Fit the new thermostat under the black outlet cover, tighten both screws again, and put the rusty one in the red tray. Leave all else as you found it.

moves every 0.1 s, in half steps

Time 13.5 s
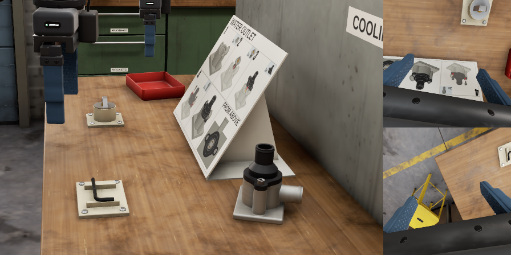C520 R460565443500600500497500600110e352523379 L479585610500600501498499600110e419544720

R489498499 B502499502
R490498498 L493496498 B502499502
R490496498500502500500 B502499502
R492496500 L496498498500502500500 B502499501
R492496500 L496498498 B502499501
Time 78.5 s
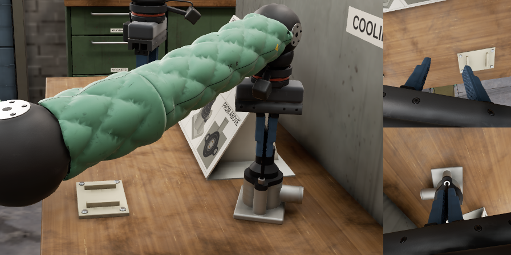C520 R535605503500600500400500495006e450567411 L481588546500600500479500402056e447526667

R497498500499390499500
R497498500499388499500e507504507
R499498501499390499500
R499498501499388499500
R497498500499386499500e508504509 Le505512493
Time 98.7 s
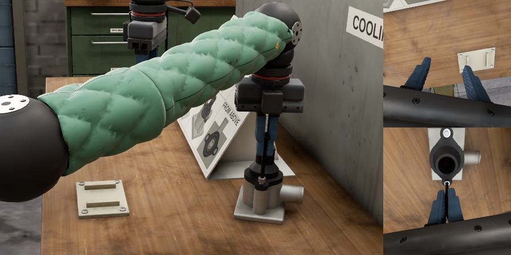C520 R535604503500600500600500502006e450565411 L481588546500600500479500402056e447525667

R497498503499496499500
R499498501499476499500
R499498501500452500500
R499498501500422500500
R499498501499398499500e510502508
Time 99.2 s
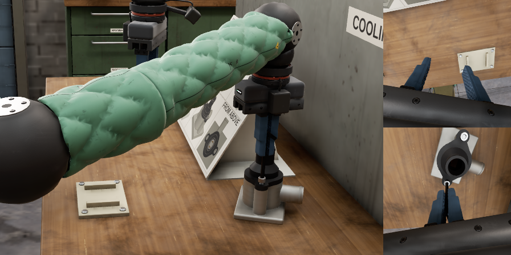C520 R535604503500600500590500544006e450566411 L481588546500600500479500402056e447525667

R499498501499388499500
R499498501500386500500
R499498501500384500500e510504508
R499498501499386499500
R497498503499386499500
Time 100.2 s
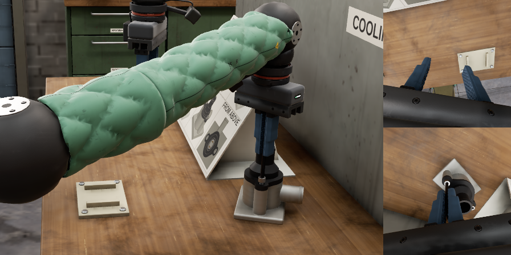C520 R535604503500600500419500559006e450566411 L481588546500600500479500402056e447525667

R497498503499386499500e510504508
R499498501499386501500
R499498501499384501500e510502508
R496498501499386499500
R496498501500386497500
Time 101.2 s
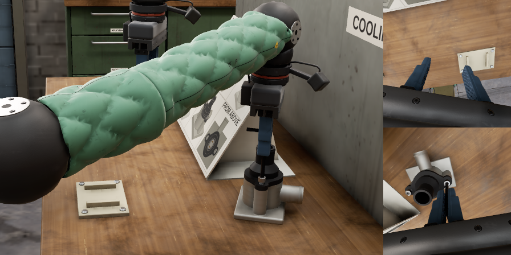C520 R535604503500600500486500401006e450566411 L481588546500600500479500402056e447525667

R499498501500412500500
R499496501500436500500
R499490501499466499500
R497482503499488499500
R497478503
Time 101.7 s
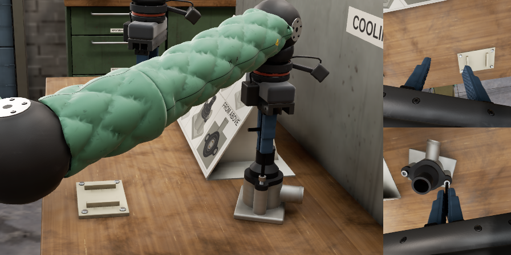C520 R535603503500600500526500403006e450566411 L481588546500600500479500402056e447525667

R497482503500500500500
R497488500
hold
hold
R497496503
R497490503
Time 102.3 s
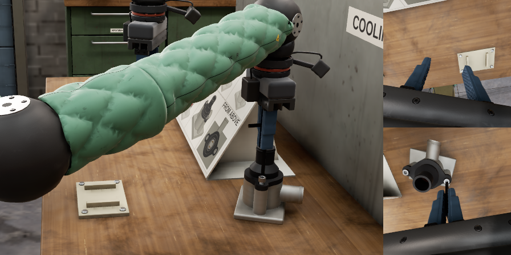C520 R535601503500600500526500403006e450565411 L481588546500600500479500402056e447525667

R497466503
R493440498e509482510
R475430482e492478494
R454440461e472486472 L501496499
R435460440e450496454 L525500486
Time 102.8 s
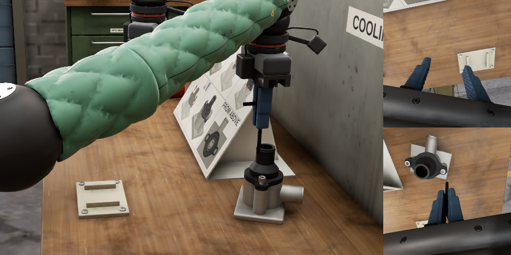C520 R531589499500600500526500403006e447562408 L482589546500600500479500402056e447526667

R424478431 L554498467
R418496426 L576510455
R423492427 L589504452
R421490428 L594506452
R420490430 L590506453
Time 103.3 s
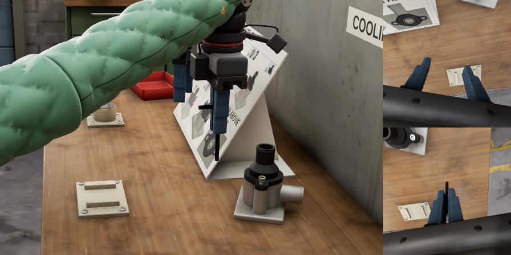C520 R511587480501600500526500403006e426562392 L502590534499600500479500402056e452529652

R420490430 L589504452500498497500
R420490430 L590504450
R425490433 L592506449
R433492439 L593510450
R447494454 L586516454
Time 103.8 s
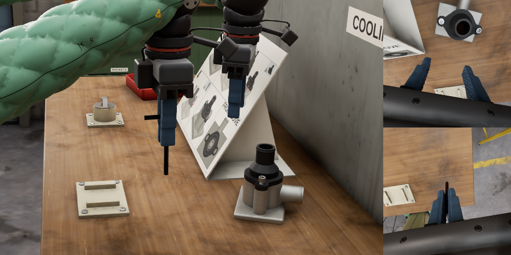C520 R491585462501600500526500403006e401563380 L526592521499600500479500402056e457535628

R462494470 L571520462
R479494486 L548528475
R492494497 L525530488
L507518499
hold
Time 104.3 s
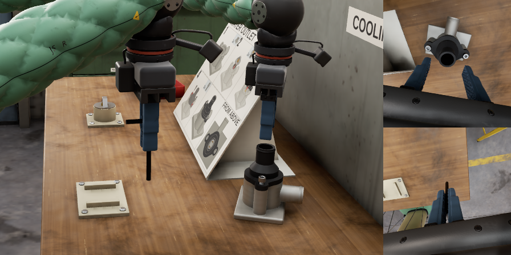C520 R487585457500600500526500403006e395563378 L537599515500600500480500402056e458542615

hold
hold
L499518501
L499540501
L499548501500498500500
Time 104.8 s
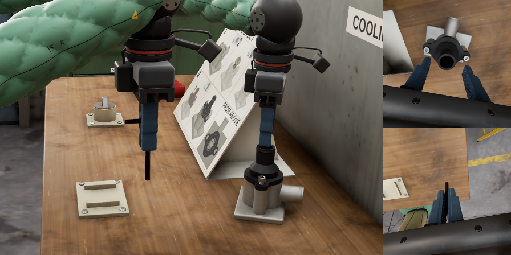C520 R487585457500600500526500403006e395563378 L537604514500600500479500402056e458544615

L499538501
L497528503
L494520503
L496510501
hold
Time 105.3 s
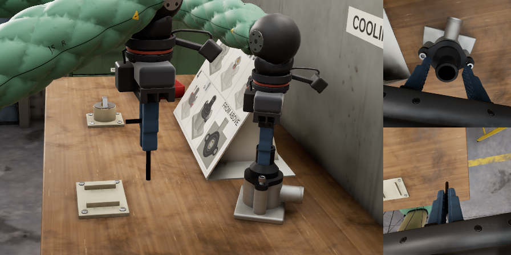C520 R487585457500600500526500403006e395563378 L537611514500600500480500402056e459548615

hold
L497496503499500499460
L497496503499500499460
L497496503500500500460
L497496500500500500460
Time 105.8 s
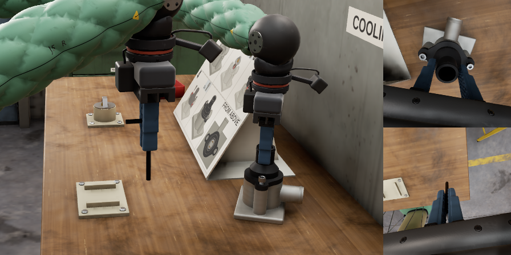C520 R487585457500600500526500403006e395563378 L537611515500600500480500402033e459548615

L497496500500500500466
hold
L497496503
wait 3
L497490503
L496484501
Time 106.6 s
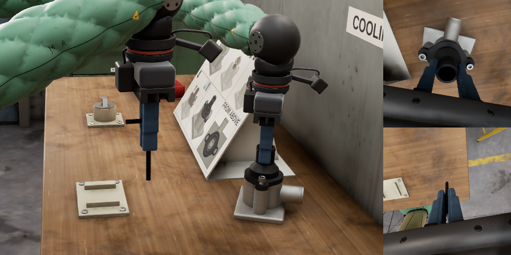C520 R487585457500600500526500403006e395563378 L537611515500600500480500402033e459548615

L496478501
L496474501
L497460503
L497448503
L497444503
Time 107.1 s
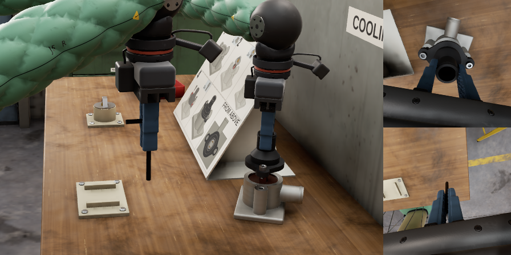C520 R487585457500600500526500403006e395563378 L537603515500600500480500402033e458544615

L496454501
L499472501
L499488501
hold
hold
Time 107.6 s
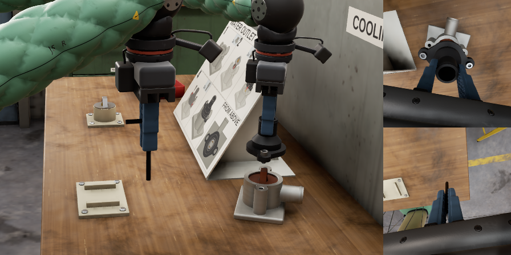C520 R487585457500600500526500403006e395563378 L537598514500600500480500402033e457541614

hold
hold
L494494503
hold
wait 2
L463498504
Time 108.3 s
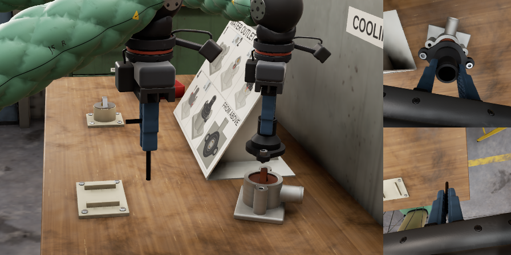C520 R487585457500600500526500403006e395563378 L537597515500600500480500402033e457541615

L425502506
L398504510
L391504511499500501500
L386512509
L392522506
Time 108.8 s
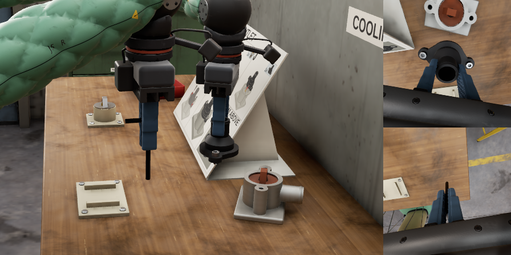C520 R487584457500600500526500403006e395563378 L513600516501600500480500402033e457537631

L409550504
L433574504
L463582504
L483574502
L493558501
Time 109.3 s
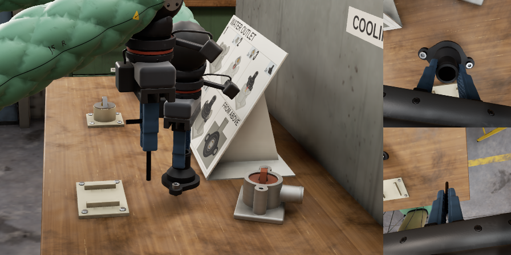C520 R487585457500600500526500403006e395563378 L499618517500600500481500402033e458544636

L496536501
L496520501
L496512501
L499506501
hold
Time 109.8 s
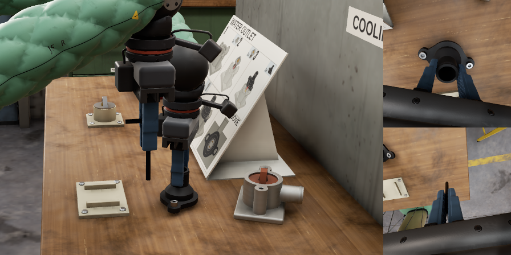C520 R487585457500600500526500403006e395563378 L499625517500600500480500402033e459548636

hold
hold
L496496501500500500518
hold
hold
hold
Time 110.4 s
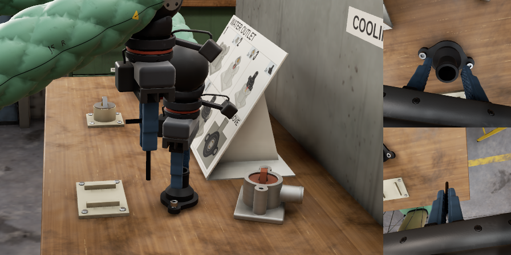C520 R487585457500600500526500403006e395563378 L499625517500600500480500402051e459548636

hold
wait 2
L499464501
L501430501500504500500
L514408501499520499500
L528416501500538500484
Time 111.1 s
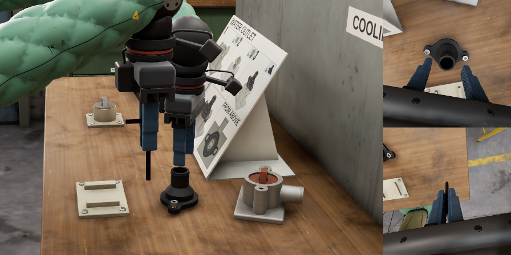C520 R487585457500600500526500403006e395563378 L501612517500600499471499404051e458543636

L545438499500554500500
L554466497500566500500
L558486498500570500500
L558492498499572499500
L555496498500572497500
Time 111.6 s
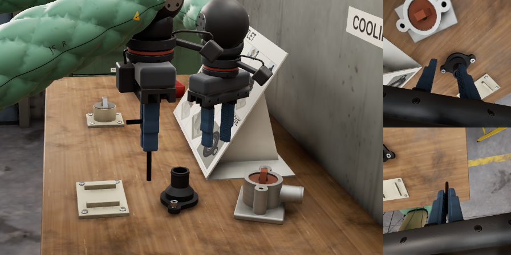C520 R487585457500600500526500403006e395563378 L516605516499600499422499438035e458544630

L555498498500570497500
L558498498500572497500
L558496498499570499500
L558496498500572500500
L552498498501568499500
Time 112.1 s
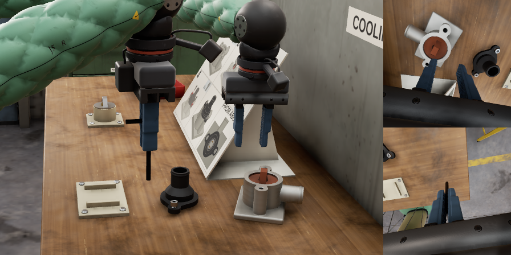C520 R487585457500600500526500403006e395563378 L532605515499600500400499497035e459549621

L543504499500554497500
L527510500499536499500
L510508502499518499500
L501500501
hold
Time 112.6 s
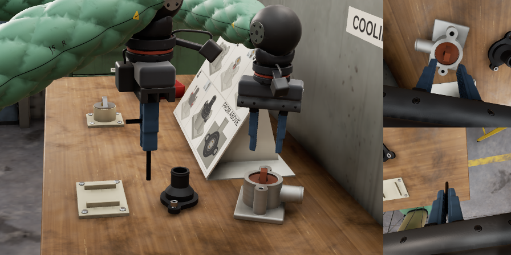C520 R487585457500600500526500403006e395563378 L537607515500600500402500520035e459551616

hold
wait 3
L497498500
hold
hold
hold
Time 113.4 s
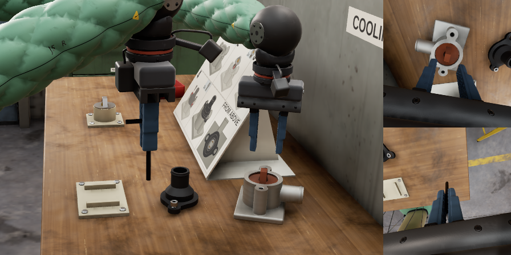C520 R487585457500600500526500403006e395563378 L537608514500600500402500520035e459551616

L497518503
L497538503
L497548503
L497540503
L496532501
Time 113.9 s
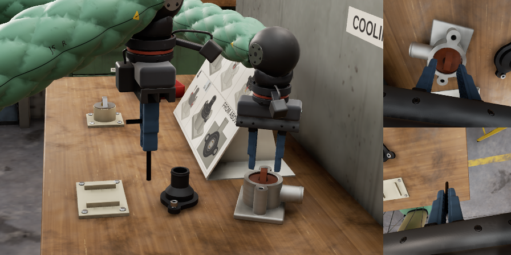C520 R487585457500600500526500403006e395563378 L537618515500600500402500520035e460556616

L496520501
L496510501
hold
hold
L497496503500500500464
hold
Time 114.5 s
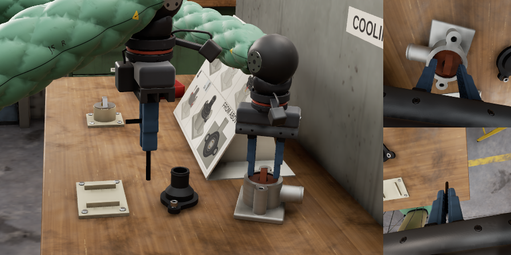C520 R487585457500600500526500403006e395563378 L537620515500600500402500520035e460558616

hold
hold
hold
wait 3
L497480500
L496462501
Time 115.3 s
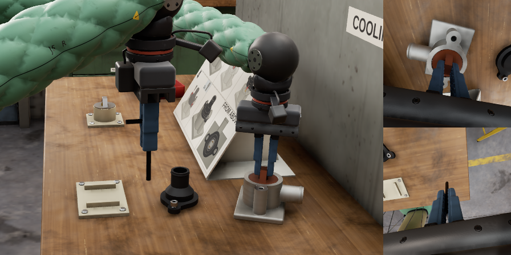C520 R487585457500600500526500403006e395563378 L537618514500600500402500520012e460557616

L494430503
L488412508
L462414521
L433436537
L413462553
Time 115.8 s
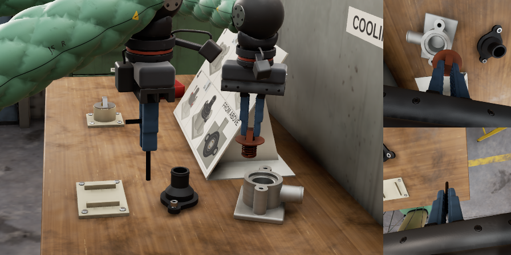C520 R487585457500600500526500403006e395563378 L528600519501600500402501520012e459547625

L405484562
L412498572
L424498583e487496590
L438498595
L449498604
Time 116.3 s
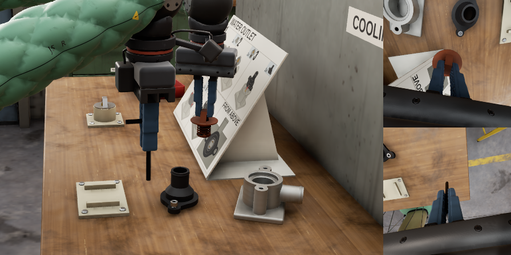C520 R487585457500600500526500403006e395564378 L509600540501600499402501520012e455543653

L461498609
L468498613
L475498615
L479498614
L479498614
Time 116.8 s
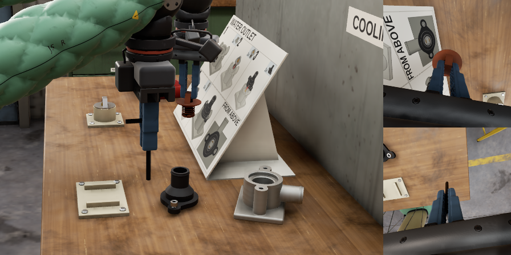C520 R487585457500600500526500403006e395564378 L502600569500600499402500520012e446544681

L478498612e460506580
L479498614e454506583
L479498614e451508580
L479498617e448510577
L479496611
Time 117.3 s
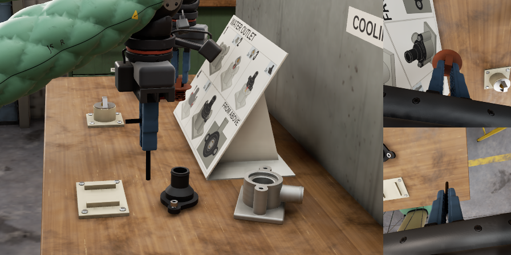C520 R487585457500600500526500403006e395563378 L497600599500600499402500520012e432545705

L479496614
L478498612
L479498614
L479498614e436510564
L479498611e436508558
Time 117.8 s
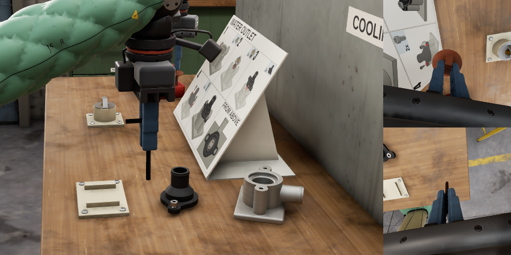C520 R487585457500600500526500403006e394563378 L492600629500600499402500520012e414547725

L479496611e435506554
L479496611
L481496612
L481496615
L479498614e436510540
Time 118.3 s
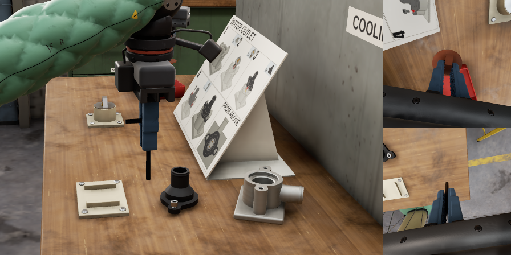C520 R487585457500600500526500403006e394563378 L487600658500600499402500520012e394550740

L478498612e438510535
L479496611e438508533
L479496611
L479498611
L480508602
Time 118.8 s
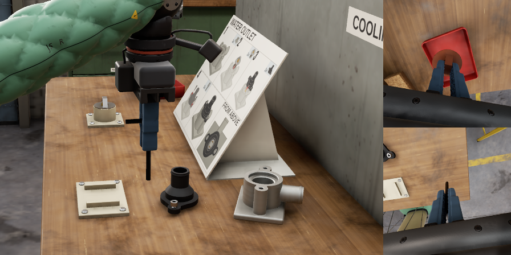C520 R487585457500600500526500403006e394563378 L482600687500600499402500520012e375553750

L485518587
L489530553
L495534521e499510501
L498522504501500499500
L497506500
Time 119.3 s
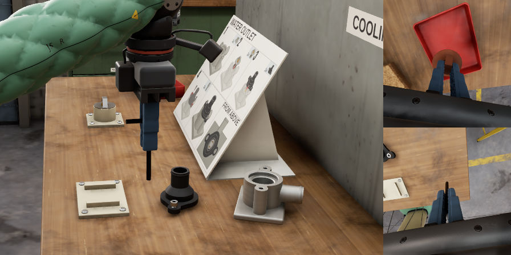C520 R487585457500600500526500403006e394563378 L481607696500600500402500520012e368556753

hold
hold
L492528500
L485560498
L486570499
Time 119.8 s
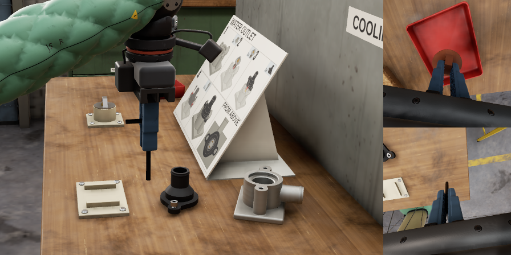C520 R487585457500600500526500403006e394563378 L479615696500600500402500520012e366558754

L492562500
L497544500
L497532500
L499514501
hold
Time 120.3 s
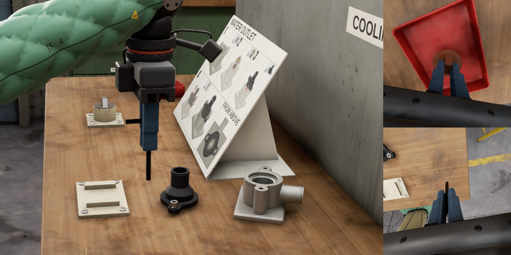C520 R487585457500600500526500403006e394563378 L479625696500600500402500520012e366562754

hold
L496498501500500500522
Le510492496
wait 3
L499498501
hold
